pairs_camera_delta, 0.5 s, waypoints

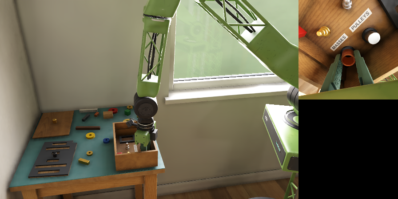R -14 230 1010, 0 89 45, 35 -42 83, 29. Base. Camera 681, 0 -89 -45

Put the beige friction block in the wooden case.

position x=+0 y=-4 z=-2 grip=+15 | base forward=+0 left=+0 turn_left=+0.0
